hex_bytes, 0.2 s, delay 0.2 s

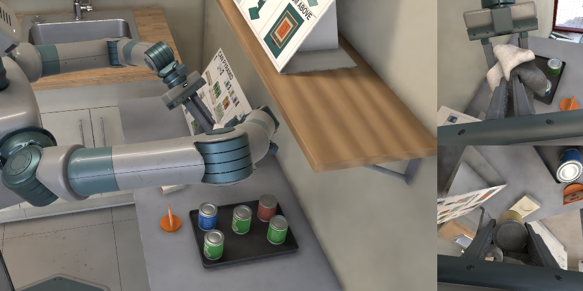R 54 970 1127, -39 76 51, -59 22 -78, 57. L 35 915 1133, 62 68 -38, -65 18 -74, 10. Base. Camera 1225, 4 65 76, 100 -6 0

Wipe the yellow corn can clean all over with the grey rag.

7F47FF8047FC80D6FBA148CA7FD8017FE78F7FCF3E800800800
